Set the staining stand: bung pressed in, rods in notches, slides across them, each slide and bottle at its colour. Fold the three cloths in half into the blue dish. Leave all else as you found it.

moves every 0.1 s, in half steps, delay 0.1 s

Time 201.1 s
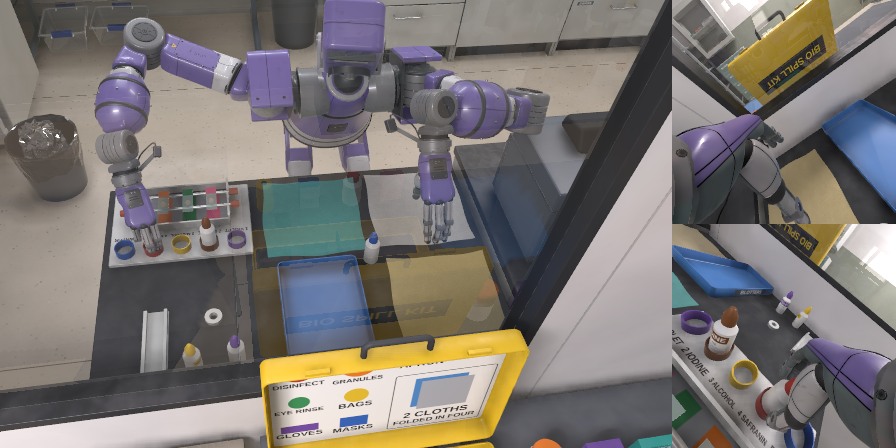C550 R406773470499600499541499409052t515513625i523580625m506581625r490540566e396706563 L557725450500600500484500599096t515512623i521394624m504394625r487393622e615703510

R500476500
R500468500
R500460500
R500452500
R500444500
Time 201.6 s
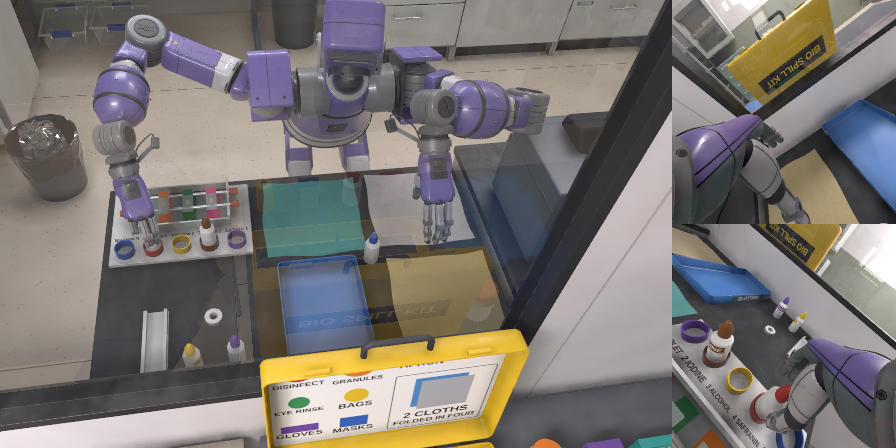C550 R406765470499600499541499409056t515511625i523583625m506582625r490540566e397704564 L557725450500600500484500599096t515512623i521394624m504394625r487393622e615703510

R502442496
R506452484
R514466470500502500500
R520484454500504500500
R524496444500504500500
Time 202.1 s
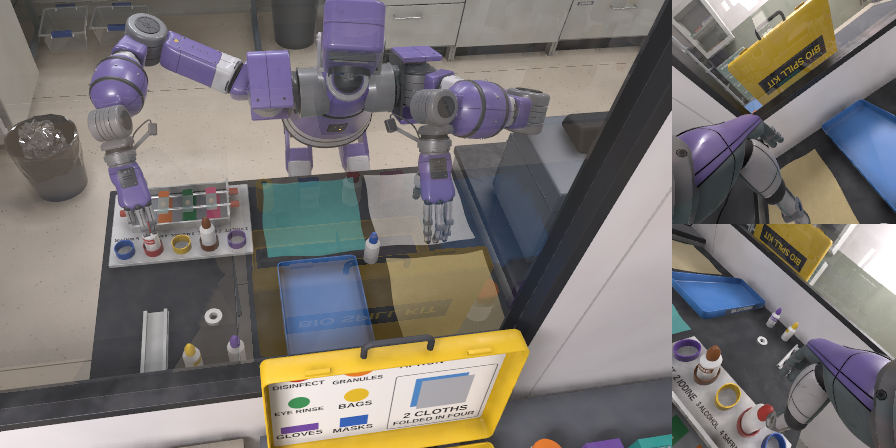C550 R408753466499600499540499408056t515511625i523583625m506582625r490540566e397702562 L557725450500600500484500599096t515512623i521394624m504394625r487393622e615703510

R528502440498504498500
R528502440498504498500
R528502440498504500500
R528502438500504500500
R528502438500504500500e494536438
